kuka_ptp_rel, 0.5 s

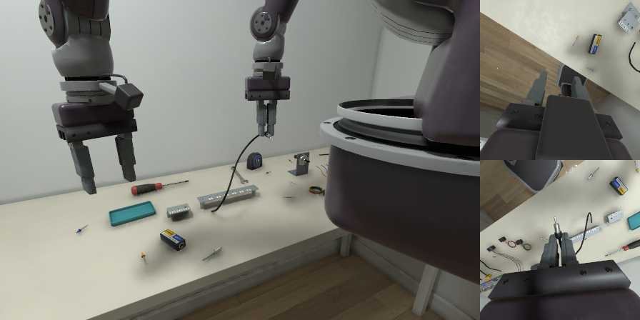R joints -19 20 20 109 -1 30 58, 396 -77 1058, 1 0 -100, 63 78 0, 11. L joints 11 29 23 97 0 32 -10, 447 266 1028, -1 0 -100, 2 -100 0, 50. Torso joints 829. Base. Camera 46 375 1180, 66 -68 -33, -72 -69 -2

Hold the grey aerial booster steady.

R: PTP_REL {A1 -7.81, A2 -3.37, A3 -7.79, A4 -6.52, A5 -0.52, A6 18.03, A7 42.37}
R: GRIP(0.1)
L: PTP_REL {A1 -6.87, A2 10.21, A3 1.17, A4 -7.51, A5 -0.32, A6 -4.09, A7 8.44}
